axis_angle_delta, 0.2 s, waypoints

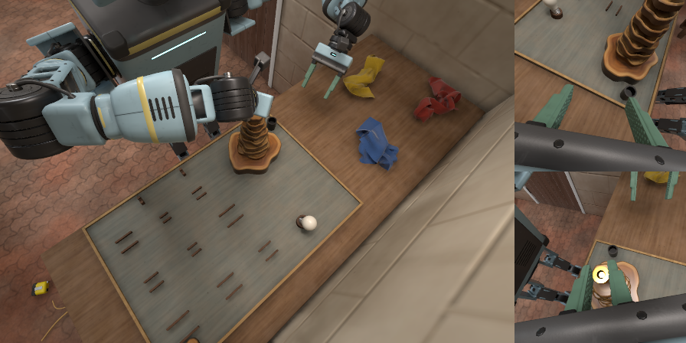R 391 57 301, -35 59 -73, 86 51 0, 21. L 418 291 205, 19 -68 -71, -96 -27 0, 70. Base. Camera 706 -228 794, -29 29 -91, 64 76 4

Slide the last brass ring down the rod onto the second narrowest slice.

right position: 0.0 0.1 -0.5; gripper: 0.0
left position: 0.0 0.0 0.0
base: 0.0 0.0 0.0
